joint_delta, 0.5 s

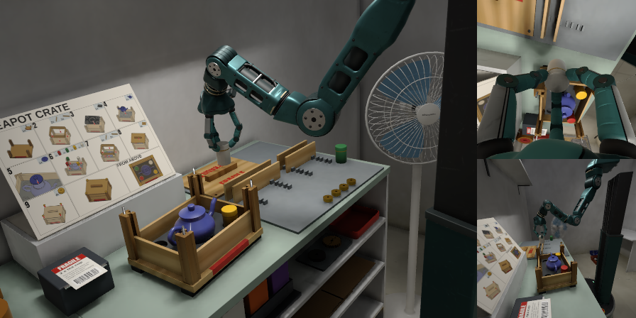R joints -34 27 100 -23 -92 -152, 495 230 219, 0 -2 -100, -100 3 0, 32, tips 0 -23 151, 21 12 152, -21 12 152. Torso joints 838. Base. Camera -505 752 619, 81 -46 -37, -53 -84 -11

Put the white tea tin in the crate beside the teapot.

R372512407520585510485t500527485i467481477m533481477 B500500500
